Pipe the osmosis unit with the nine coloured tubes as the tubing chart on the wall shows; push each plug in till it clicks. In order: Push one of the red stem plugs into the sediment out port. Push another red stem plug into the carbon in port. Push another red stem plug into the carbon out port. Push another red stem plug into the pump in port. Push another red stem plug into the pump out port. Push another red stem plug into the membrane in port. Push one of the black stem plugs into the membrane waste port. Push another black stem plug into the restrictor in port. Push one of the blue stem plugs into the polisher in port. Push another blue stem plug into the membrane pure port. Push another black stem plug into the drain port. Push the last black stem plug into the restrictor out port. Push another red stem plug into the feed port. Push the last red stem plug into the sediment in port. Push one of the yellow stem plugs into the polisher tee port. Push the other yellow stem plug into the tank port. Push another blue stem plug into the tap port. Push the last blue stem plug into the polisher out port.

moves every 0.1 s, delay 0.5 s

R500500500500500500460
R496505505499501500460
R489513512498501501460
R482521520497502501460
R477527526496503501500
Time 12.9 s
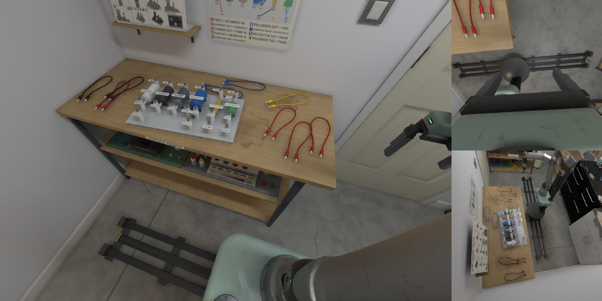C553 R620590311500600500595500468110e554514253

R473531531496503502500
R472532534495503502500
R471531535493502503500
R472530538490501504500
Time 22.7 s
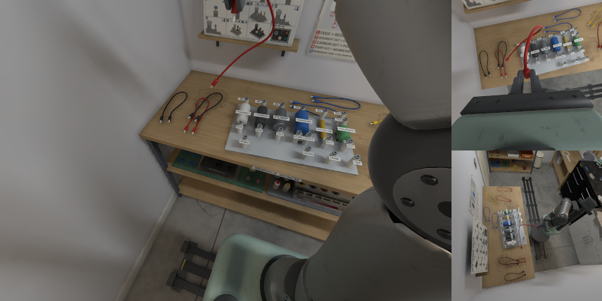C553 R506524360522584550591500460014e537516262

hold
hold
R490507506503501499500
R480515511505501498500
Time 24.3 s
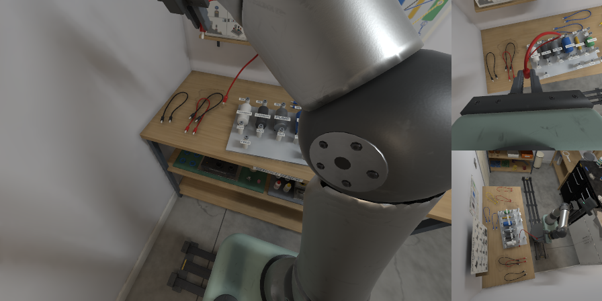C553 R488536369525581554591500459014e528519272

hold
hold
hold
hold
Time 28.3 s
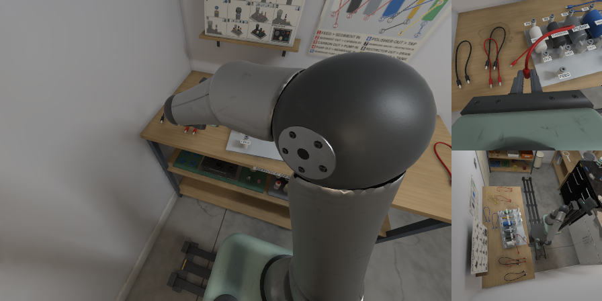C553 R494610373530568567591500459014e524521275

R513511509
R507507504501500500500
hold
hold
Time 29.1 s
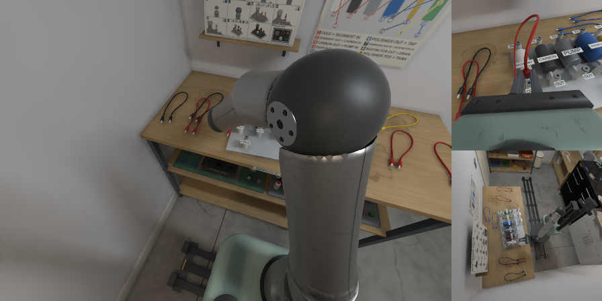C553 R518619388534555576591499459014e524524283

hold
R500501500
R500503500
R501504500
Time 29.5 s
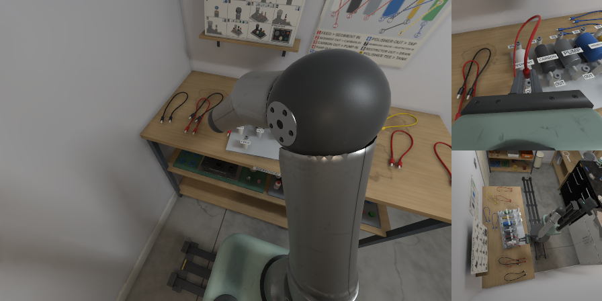C553 R518618388534555576591500459014e524524283

R501505499
R501505499
R500505500
R500505500
R500506499501500499500
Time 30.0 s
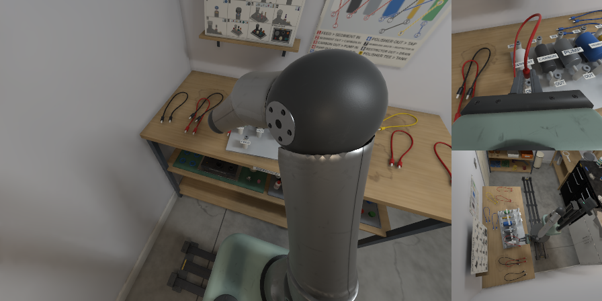C553 R518619388534555576591500459014e524524283

R501505499
R500505500
R500505500
R500506500
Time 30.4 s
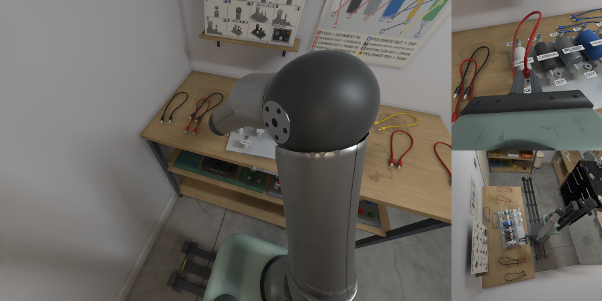C553 R518622388534555576591500459014e524525284

R500506500
R500505500
R500505500
R500505500
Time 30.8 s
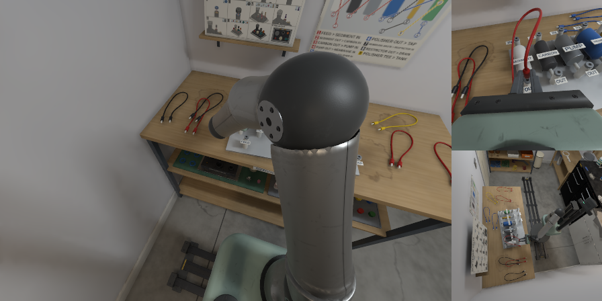C553 R518624388535554577591499459014e523526286

R500506500
R500507500
R500507500
R500508500
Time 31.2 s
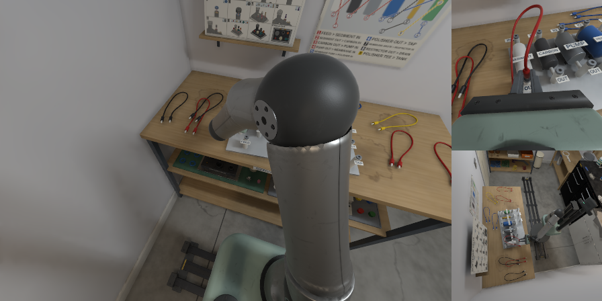C553 R518626388535554577591499459014e522527287

R500510500
R500511500
R500511500
R500509500
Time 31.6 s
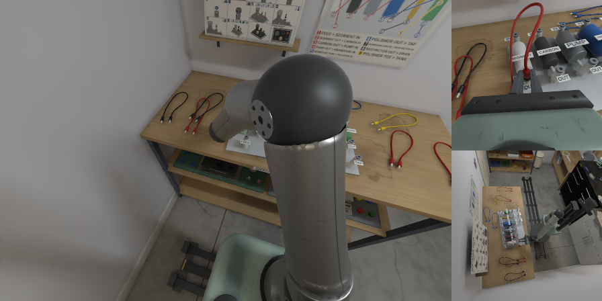C553 R518628388535554577591499459014e521528288

hold
R500507500
R500504500
R500502500
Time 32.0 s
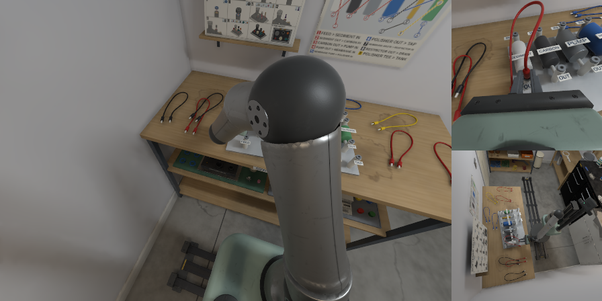C553 R518629388535553577591499459014e520529289

R500500500
hold
hold
R500500500499500500513
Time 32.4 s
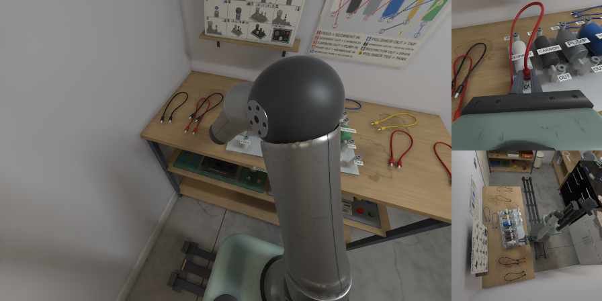C553 R518629388535553577591499459014e520529290

hold
hold
hold
R498496495500500500503
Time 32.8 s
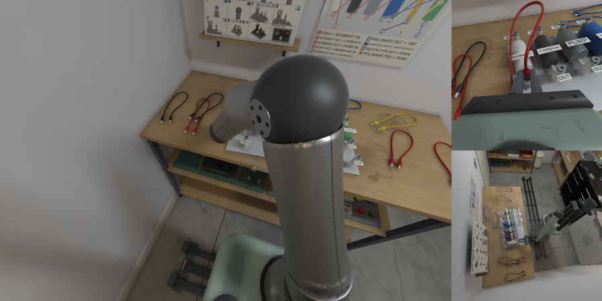C553 R519629388535554577591499459014e521528289

R494488487
R490479479500501500500
R488469474499504500500
R489459477497509501500
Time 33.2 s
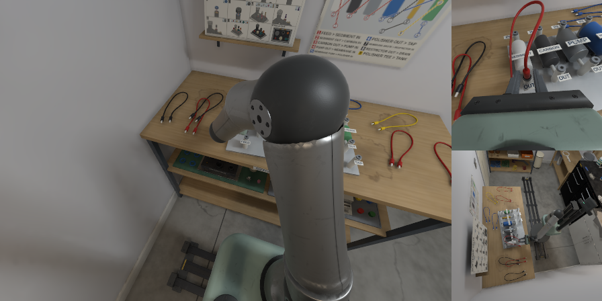C553 R519629388535555576591499459027e521528289

R493451486494516501500
R495447495490521502500
R494446501488522503500
R491449508488517503500
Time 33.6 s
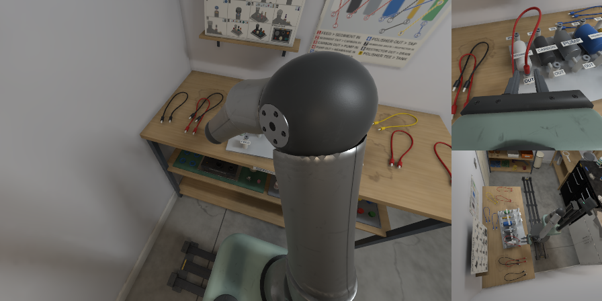C553 R515622381535555576591499458030e523525283

R483456519487507503500
R478474528484500504500
R477503532480496506500
R482530529478497508500
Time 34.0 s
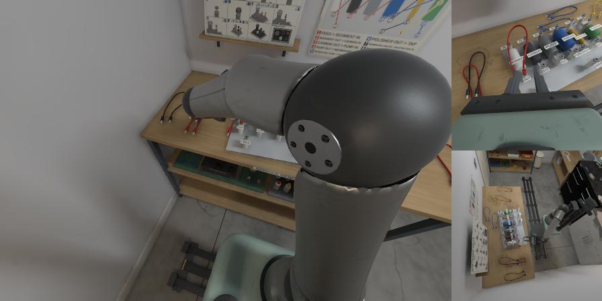C553 R512600376551563559578496437030e526520274

R491547520477503509500
R497555512477508510500
R500558507479510511500
R502556503482510511500
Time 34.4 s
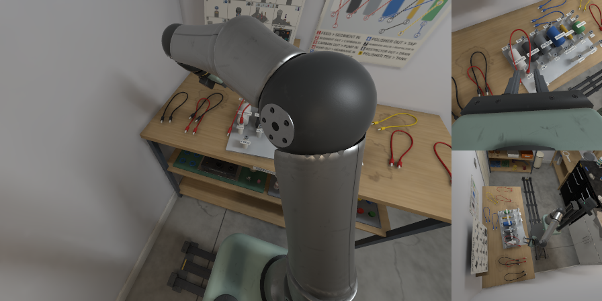C553 R504585385551577538573485433030e523525284

R503551501485509509500
R504545500488507507500
R504538499492504506500
R504530498495503504500
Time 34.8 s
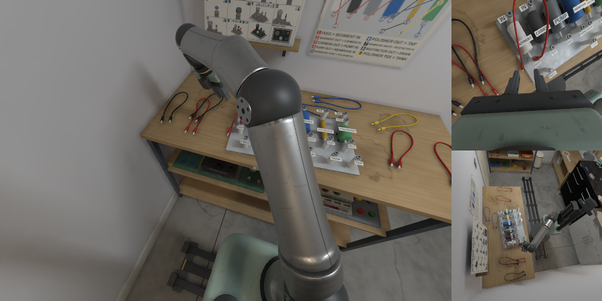C553 R500606392540592506572473436030e519541306

R504522497497502502500
R503515497
R502507499500500501500
R500501500
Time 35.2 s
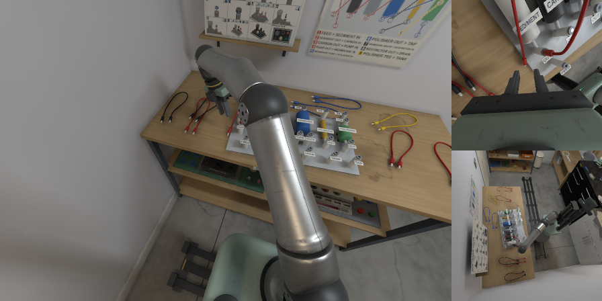C553 R502628392527594481568468434030e521557320

hold
hold
R502508499500500499500
R504516498501500499500
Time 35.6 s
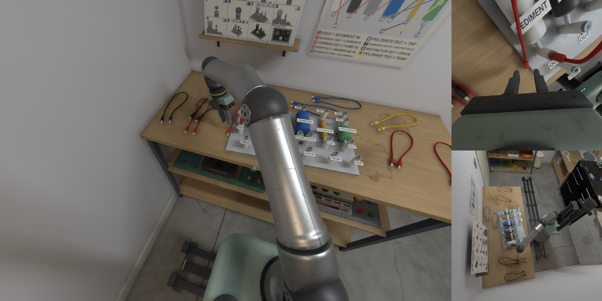C553 R503636391524594477567467434030e522560323

R504520497
R505518496
R504516497
R503511498
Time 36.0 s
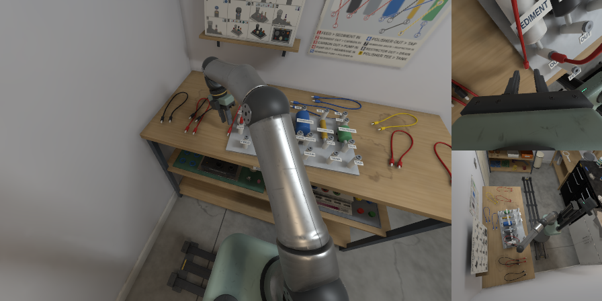C553 R503637391523595478568468434030e523560323

R502506498
R501502499501500500500
R500500500
hold
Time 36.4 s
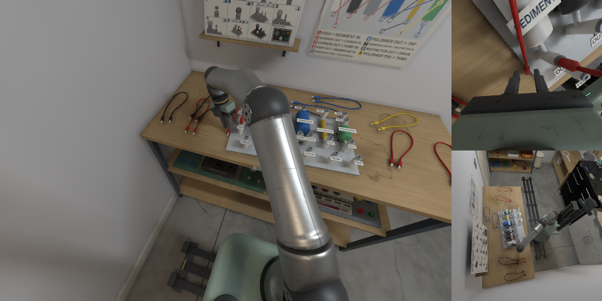C553 R505645390524595478567467434030e523560323

R500500500500500500470
R500500500
hold
hold
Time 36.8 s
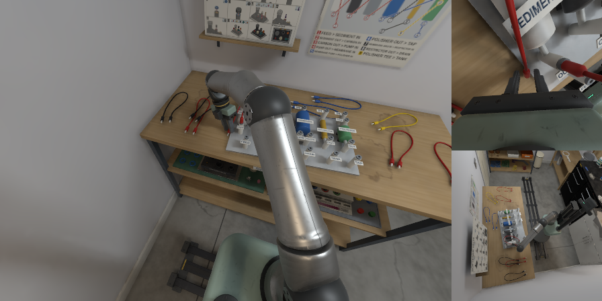C553 R506647389524595479567468433030e524560323

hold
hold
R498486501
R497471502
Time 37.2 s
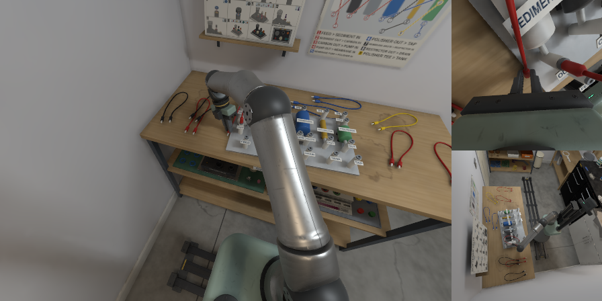C553 R506647389524595479567468433014e524560323

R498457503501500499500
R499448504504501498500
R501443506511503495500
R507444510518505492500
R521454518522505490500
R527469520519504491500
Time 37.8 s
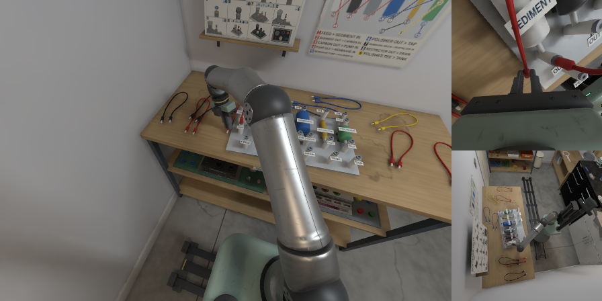C553 R505641390524595479567468433014e523558322

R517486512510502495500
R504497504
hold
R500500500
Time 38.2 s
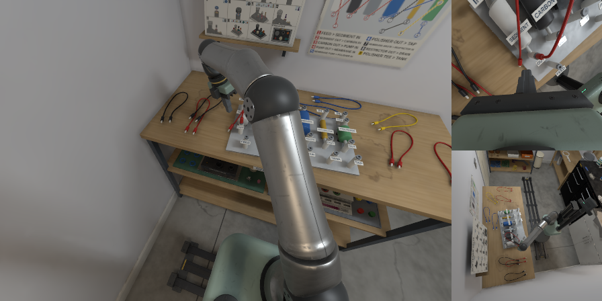C553 R506617393530595493562475426000e522548314

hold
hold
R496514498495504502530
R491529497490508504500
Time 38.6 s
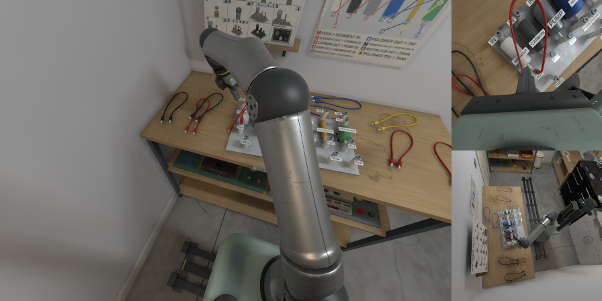C553 R513609398538592509558484420000e523543309

R486538500487511506500
R482539500487514508500
R484538499489513508500
R488534497493510506500
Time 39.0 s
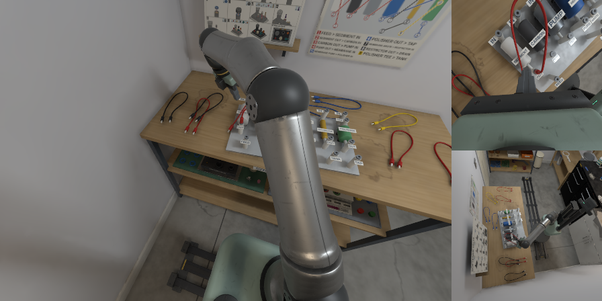C553 R513609398538592508557483420000e523543309

R495526496497505503500
R500520497499502501500
R502511498
hold
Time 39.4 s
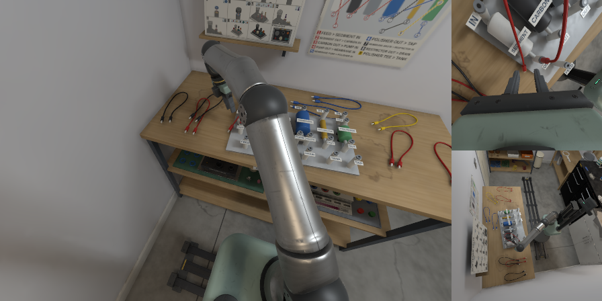C553 R507626398528595484544472415030e521557321

R500500500500500501500
hold
R500501500
R501507498
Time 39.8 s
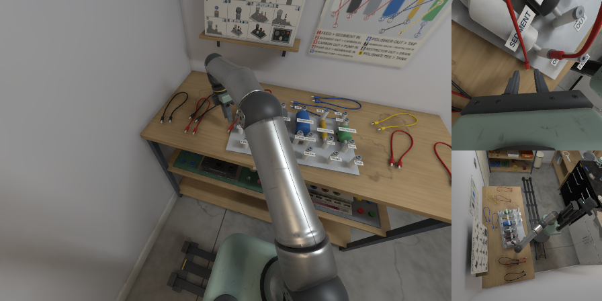C553 R505636396523595477539470413030e521565325

R503514496499500500500
R505517496
R504518496
R503515496
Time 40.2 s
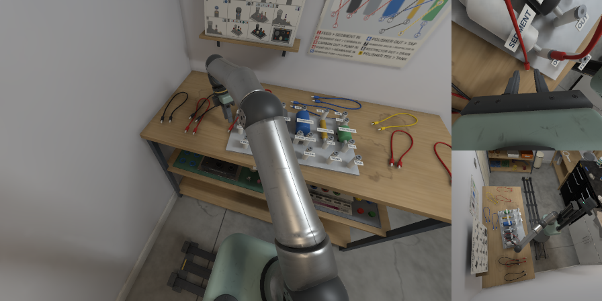C553 R505637396522595477540470413030e521564325

R503511497
R502505499
hold
hold
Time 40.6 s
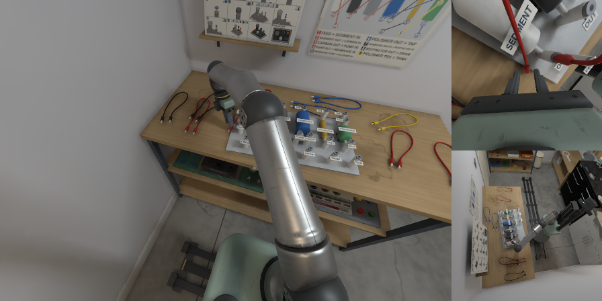C553 R506643395522595476540469413030e522564326

R500500500500500500470
hold
hold
hold
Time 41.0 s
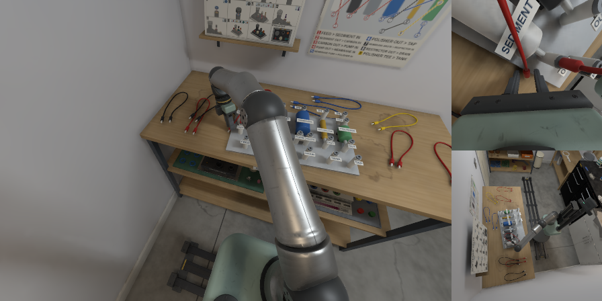C553 R507647394522595476540469413030e522564326

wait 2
R499487501
R498472502
R497459502501500500500
R499452502503499498500
R503448502509497493500
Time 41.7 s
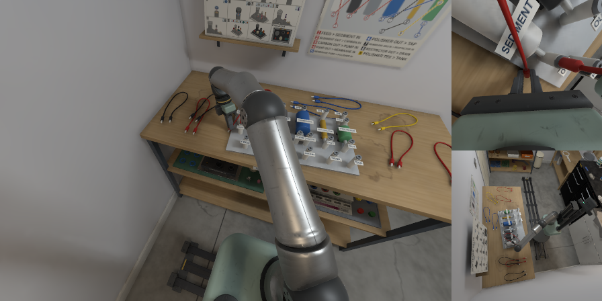C553 R507647394522595476540469413014e522564326

R508449504515495488500
R522459511518495485500
R537470521518496484500
R546479528515498485500
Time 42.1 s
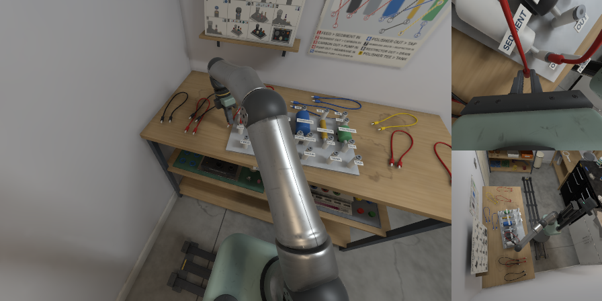C553 R507636394522595477540470413014e522561324

R547484531514499485500
R548490534514502485500
R545494534513504485500e502514513
R541502533511506485500
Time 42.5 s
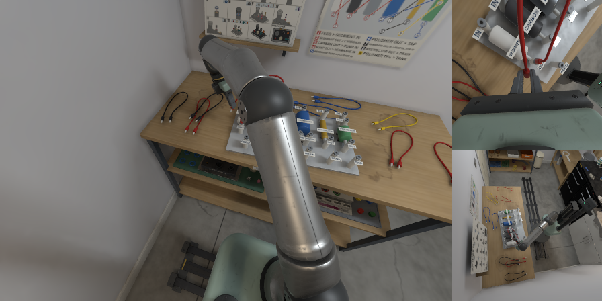C553 R511615397537593498541481411014e520549314

R536510529510506487500
R525520522507504490500
R515525514504503493500
R507525507
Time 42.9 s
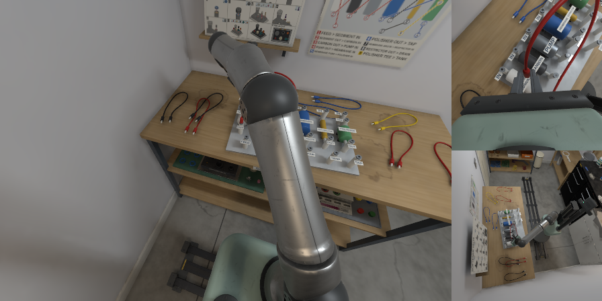C553 R532607410557581517538492408014e520548313

R503519502501500499500
R501511500
hold
hold
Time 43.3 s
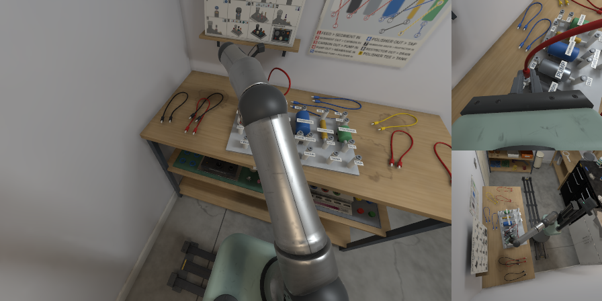C553 R547611422572566522530499405014e520558321

hold
hold
hold
R500501500
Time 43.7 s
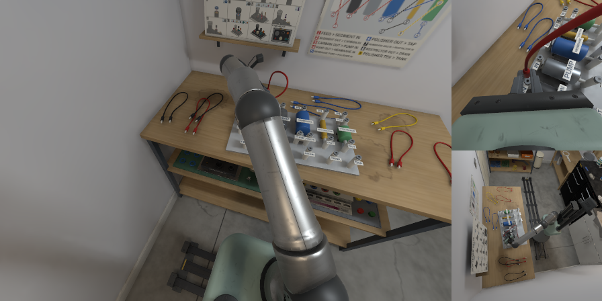C553 R549619424574563523529500404014e519563324

R500503500
R500504500500500499500
R500504500
R500505500
R500505500
R500505501
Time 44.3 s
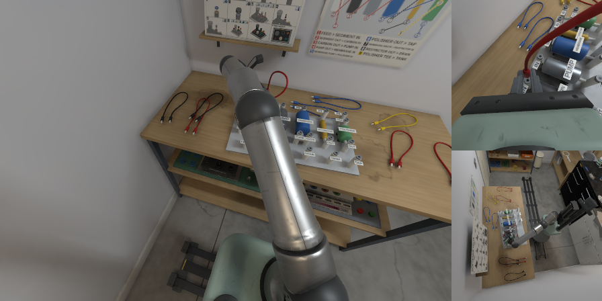C553 R549620424574563523529500404014e519563324

R500504500
R500505500
R500505500
R500505500
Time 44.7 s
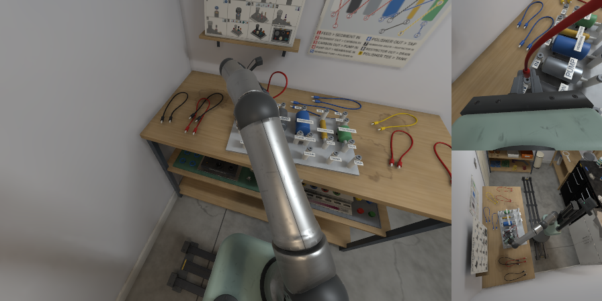C553 R549622424575562523529500404014e518564324

R500505500
R500505500
R500506500
R500505500
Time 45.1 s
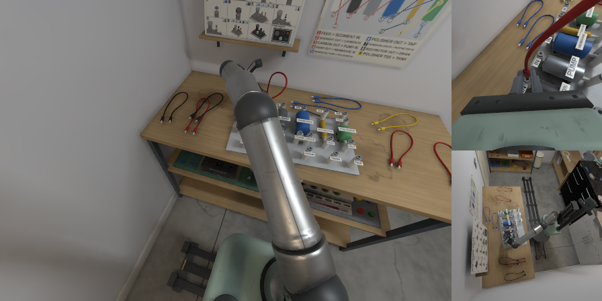C553 R549624424575562523529500404014e518564324

R500505500
R500506500
R500508500
R500509500
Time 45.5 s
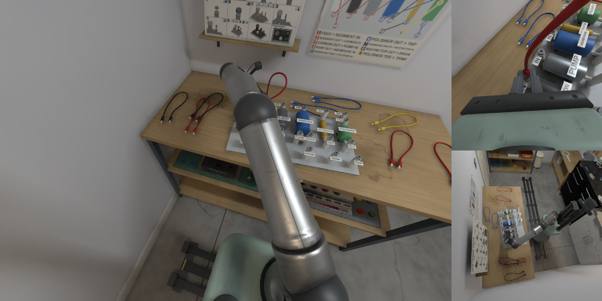C553 R549626424575562523529500404014e518565325

R500508500
R501510500
R501511500
R501512500
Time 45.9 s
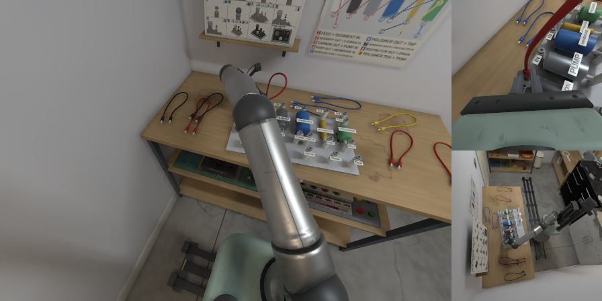C553 R549628424575562523529500404014e518566325

hold
hold
R500506500
R500504500
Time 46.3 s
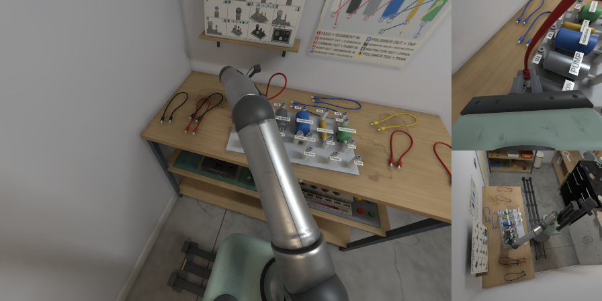C553 R549629425576561523529500404014e517567325

R501502500
R501500500
hold
R500499500
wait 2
R500499500500500500513
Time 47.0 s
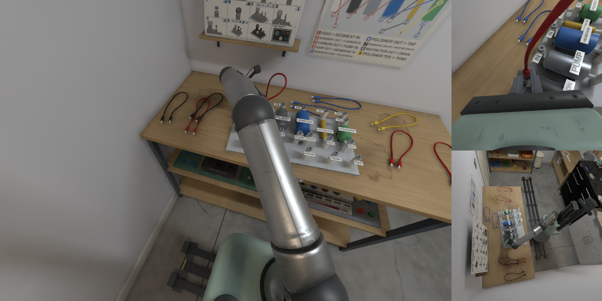C553 R549629424575562523529500404014e517567325

hold
hold
hold
R498499499500500500503
R490491497
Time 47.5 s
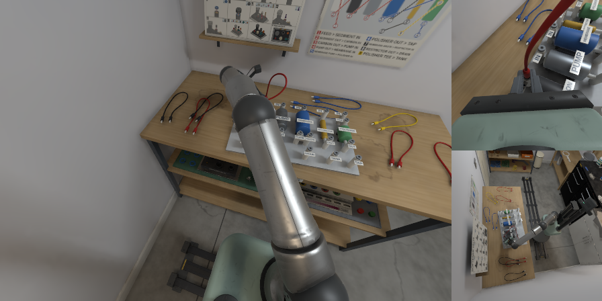C553 R549629424575562523529500404014e517566325

R480481494
R471472491
R467465490500499500500
R472455491499496501500
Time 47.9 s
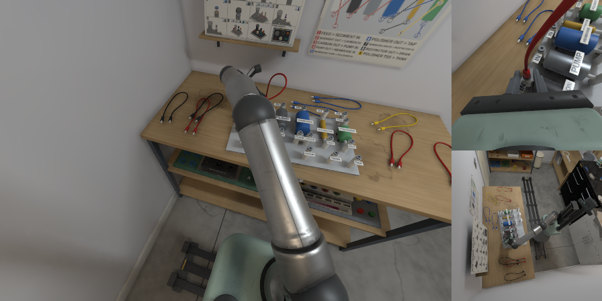C553 R549629424575562523529500404030e517566325

R481448494499492502500
R492444496499488503500
R499444497498486504500
R510446494496485506500
